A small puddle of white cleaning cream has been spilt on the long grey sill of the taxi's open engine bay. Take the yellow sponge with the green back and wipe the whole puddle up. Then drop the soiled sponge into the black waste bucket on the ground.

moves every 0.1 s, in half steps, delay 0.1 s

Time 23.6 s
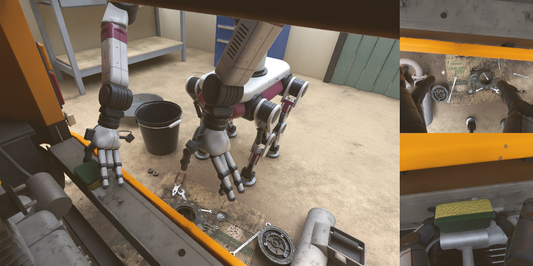C535 R423625365470585457576494435078t500447645i523599633m500544647r477597634e437522450 L502612349483596478424501565112t500565645i523398629m500436647r477398629e544483357

R548500459
R540500468
R526498477
R513482491
R506464501e463464498
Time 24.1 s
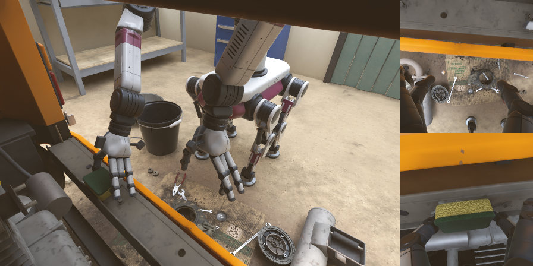C535 R433624357470585457576494435079t500447645i523599633m500544647r477597634e450527445 L502612349483596478424501565112t500565645i523398629m500436647r477398629e544483357

R502446514e438440504
R504440529e431428509
R506438543e429424515
R505446554
R505456555
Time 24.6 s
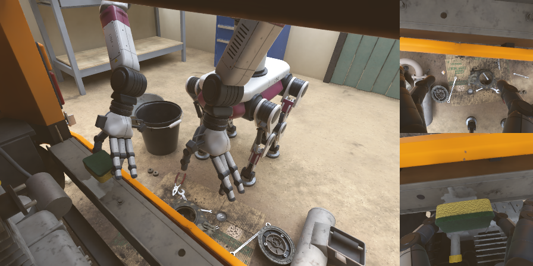C535 R434610363469584456576494436079t500447645i523599633m500544647r477597634e436512446 L502612349483596479424501565112t500565645i523398629m500436647r477398629e544483357

R503462550
R503470541
R501478531
R500488518
hold
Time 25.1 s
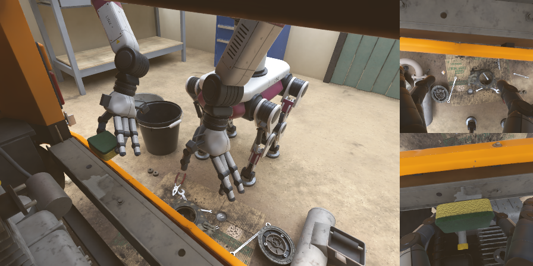C535 R435602374469584456576494436079t500447645i523599633m500544647r477597634e426500452 L502612349483596479424501565112t500565645i523398629m500436647r477398629e544483357

R501500503
hold
R500500500
hold
R500506513501500498500
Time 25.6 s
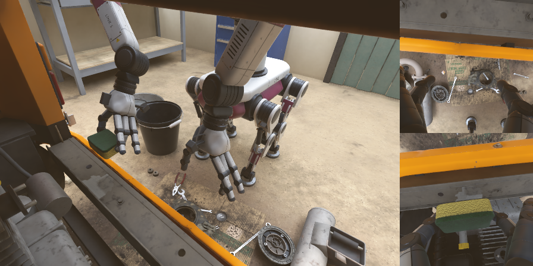C535 R435602374469585456576494435079t500447645i523599633m500544647r477597634e425499452 L502612349483596478424501565112t500565645i523398629m500436647r477398629e544483357

R500514538504500495500
R500522564508500493500
R502528585511500492500
R502534598511498490500e460506547
R501536605512500488500e458510551
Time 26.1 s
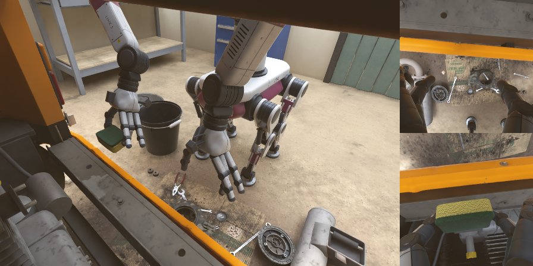C535 R435607389474588461576494435078t500447645i523599633m500544647r477597634e420499457 L502612349483596479424501565112t500565645i523398629m500436647r477398629e544483357

R502536607514500489500e462510551
R505536606513500491500
R505536606513500491500
R506536607514500489500
R507536607514500489500
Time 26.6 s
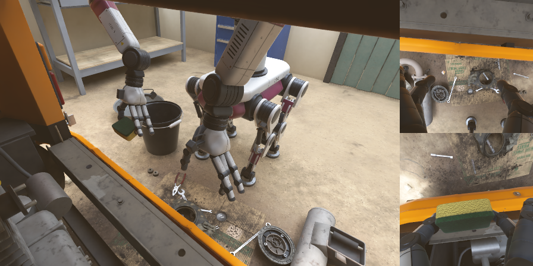C535 R437616417482594471576494435078t500447645i523599633m500544647r477597634e410502470 L502612349483596479424501565112t500565645i523398629m500436647r477398629e544483357

R507536607511500490500
R507536610513500491500
R508536608513500491500
R507534605512500493500
R508534608512500493500
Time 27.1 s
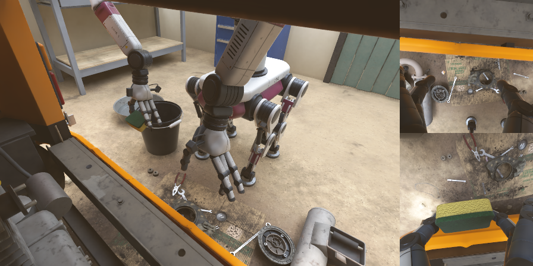C535 R438626445491598482575495434078t500447645i523599633m500544647r477597634e404506484 L502612349483596479424501565112t500565645i523398629m500436647r477398629e544483357

R508532608513500491500
R508532608513502491500
R508534608511502492500
R508534608511500492500
R508532608512500493500
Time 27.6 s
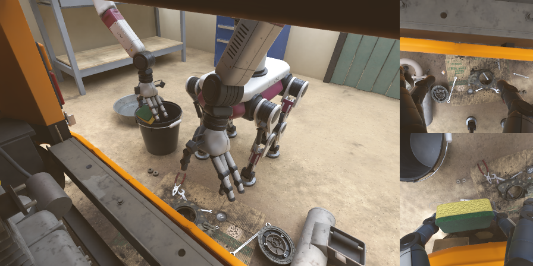C535 R441634474498600492575496433078t500447645i523599633m500544647r477597634e401511498 L502612349483596479424501565112t500565645i523398629m500436647r477398629e544483357

R508530608512500493500
R510530609512502493500
R508530608510502494500
R507530605510500494500e506522576
R508528604510500494500e511522585
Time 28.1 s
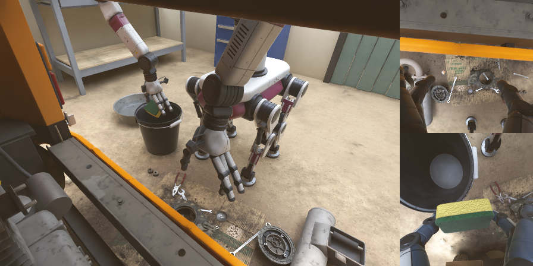C535 R443642503505600502574498433078t500447645i523599633m500544647r477597634e401516513 L502612349483596479424501565112t500565645i523398629m500436647r477398629e544483357

R507526596510500494500e512518577
R505522582509500495500e513514566
R503518568506500496500e513510553
R504512553504502497500e511506538
R502508537503502499500e508504526
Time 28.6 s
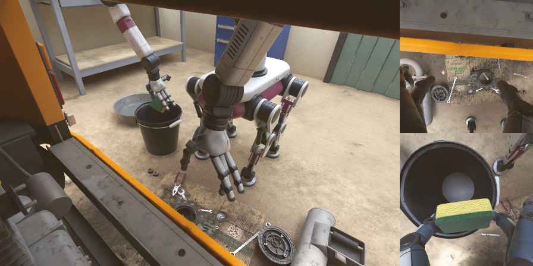C535 R445648525509599509574499433078t500447645i523599633m500544647r477597634e404521532 L502612349483596478424501565112t500565645i523398629m500436647r477398629e544483357

R501504516e505502513
hold
hold
hold
Ri500503497m500496500r500504497
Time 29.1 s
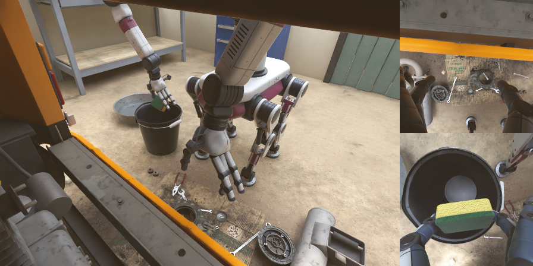C535 R445649528509599510573500432078t500447645i523599633m500544647r477597634e405521535 L502612349483596479424501565112t500565645i523398629m500436647r477398629e544483357

Rt500496502m500504502
R500500500t500485502i500504496m500519502
Rt500482501i500503498m500527500r500503497
Rt500482499m500523498
Ri500504496
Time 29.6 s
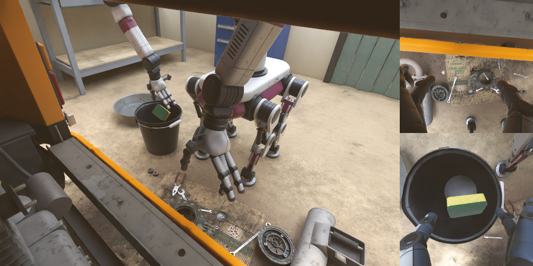C535 R445649528509599510573500432115t500433646i523600632m500566648r477601630e405521535 L502612349483596478424501565112t500565645i523398629m500436647r477398629e544483357

hold
Ri500502498
R500496500
R500480500
R500458500
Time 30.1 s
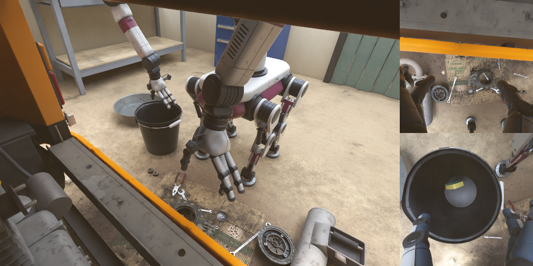C535 R445648528510599510573500432126t500424645i523603629m500574647r477602629e405521535 L502612349483596478424501565112t500565645i523398629m500436647r477398629e544483357

R500436500
R500420500
R500418500
R500424500
R500436500
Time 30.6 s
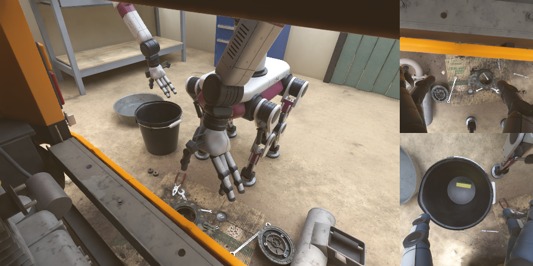C535 R445630528509599510573500432126t500424645i523603629m500574647r477602629e403507545 L502612349483596478424501565112t500565645i523398629m500436647r477398629e544483357

R500450500
R500472500
hold
hold
hold
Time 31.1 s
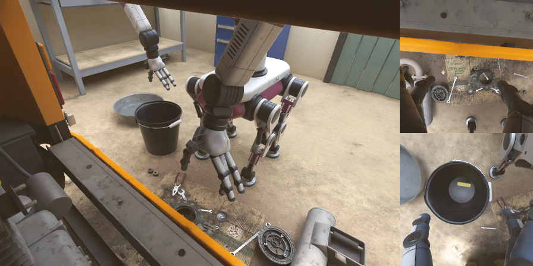C535 R445622528510599510573500432126t500424645i523603629m500574647r477602629e406499554 L502612349483596479424501565112t500565645i523398629m500436647r477398629e544483357

hold
hold
hold
hold
hold
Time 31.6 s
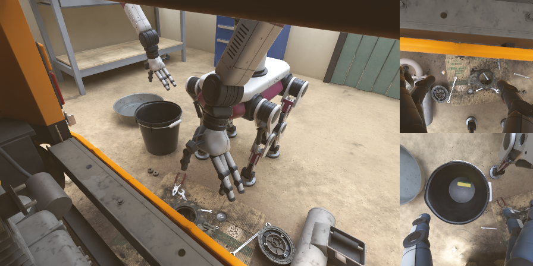C535 R445622528509599510573500432126t500424645i523603629m500574647r477602629e406499554 L502612349483596478424501565112t500565645i523398629m500436647r477398629e544483357

hold
hold
hold
hold
hold
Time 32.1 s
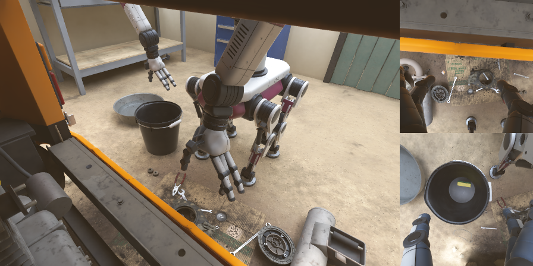C535 R445622528509599510573500432126t500424645i523603629m500574647r477602629e406499554 L502612349483596478424501565112t500565645i523398629m500436647r477398629e544483357

hold
hold
hold
hold
hold
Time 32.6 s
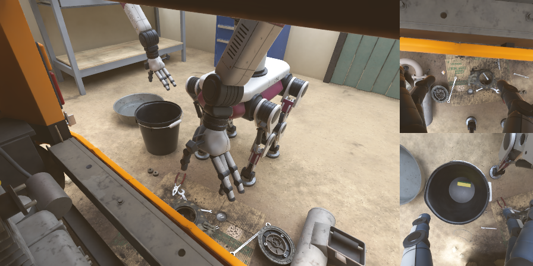C535 R445622528509599510573500432126t500424645i523603629m500574647r477602629e406499554 L502612349483596478424501565112t500565645i523398629m500436647r477398629e544483357

done
